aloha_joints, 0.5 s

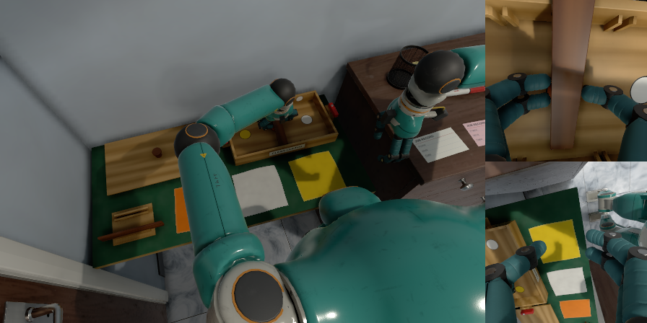R joints 83 69 -54 139 102 -95 -81, 290 -173 219, 0 0 -100, -98 17 0, 45, tips 0 -32 145, 12 31 146, -12 31 146. L joints 85 25 -83 70 -110 63 -23, 566 -12 20, 28 -11 -95, -4 -99 10, 31, tips 0 25 130, 12 -24 130, -12 -24 130. Torso joints 481. Base. Camera 20 238 814, 47 -11 -87, -27 -96 -3
[1.484, 0.432, -1.447, 1.229, -1.916, 1.096, -0.401, 0.25, 0.000, 0.025, 0.130, 0.012, -0.024, 0.130, -0.012, -0.024, 0.130, 1.446, 1.204, -0.943, 2.423, 1.781, -1.667, -1.414, 0.36, 0.000, -0.032, 0.145, 0.012, 0.031, 0.146, -0.012, 0.031, 0.146, 0.481, 0.000, 0.000, 0.000]

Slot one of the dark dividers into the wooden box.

[1.552, 0.437, -1.533, 1.339, -2.045, 1.153, -0.201, 0.10, 0.000, 0.019, 0.127, 0.012, -0.017, 0.129, -0.012, -0.018, 0.129, 1.451, 1.206, -0.939, 2.425, 1.785, -1.669, -1.410, 0.36, 0.000, -0.032, 0.145, 0.012, 0.031, 0.147, -0.012, 0.031, 0.147, 0.480, 0.000, 0.000, 0.000]
